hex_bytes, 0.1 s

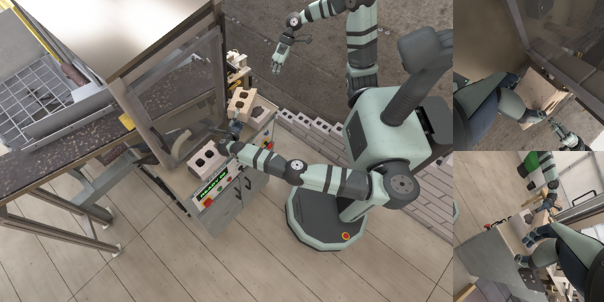R 153 906 875, -10 99 5, -51 -1 -86, 26, tips 13 20 104, 20 59 105, 5 59 105, -8 34 55. L -33 951 681, 34 -30 89, -3 -95 -31, 56, tips 13 -6 104, 18 -78 105, 3 -71 105, -11 -83 102. Camera 2043, -8 88 46, 100 9 0

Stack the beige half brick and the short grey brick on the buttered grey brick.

800800800800800800AD58008008008008008008008008008008008007FB8038048008008004FF8038588008007A87F58007E88048027D8801
